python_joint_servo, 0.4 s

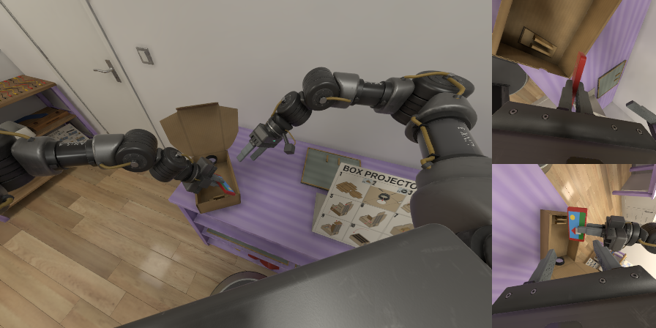R joints 93 45 -92 114 -51 15 -39, 489 -123 266, 0 64 -77, -41 70 59, 70. L joints 89 23 -105 112 -39 -11 16, 478 -12 171, 12 -59 -80, 35 -73 59, 8. Torso joints 787. Base. Head -15 50. Camera 125 -19 679, 62 -17 -77, -26 -97 0
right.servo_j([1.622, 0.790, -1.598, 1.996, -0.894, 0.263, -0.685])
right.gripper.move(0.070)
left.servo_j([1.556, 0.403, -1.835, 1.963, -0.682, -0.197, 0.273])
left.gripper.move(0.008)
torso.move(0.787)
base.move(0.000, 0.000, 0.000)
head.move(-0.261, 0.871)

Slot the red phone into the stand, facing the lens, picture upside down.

right.servo_j([1.803, 0.744, -1.676, 1.763, -1.003, 0.420, -1.251])
left.servo_j([1.637, 0.186, -1.837, 1.848, -1.035, -0.187, 1.070])
left.gripper.move(0.000)
torso.move(0.786)
